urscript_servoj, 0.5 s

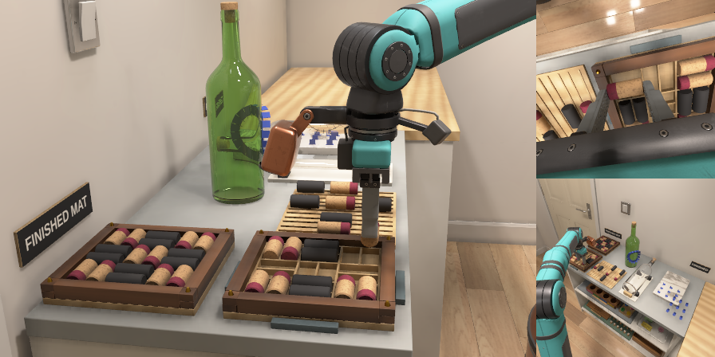R joints -53 18 86 0 76 40, 530 614 74, 0 0 -100, -22 98 -1, 49. Camera 338 1398 405, 38 -87 -32, -92 -39 -3
servoj([-0.9205, 0.3137, 1.5030, -0.0063, 1.3218, 0.6989])
rq_move(141)

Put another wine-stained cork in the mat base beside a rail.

servoj([-0.9212, 0.3180, 1.5214, -0.0052, 1.2984, 0.7081])
rq_move(164)
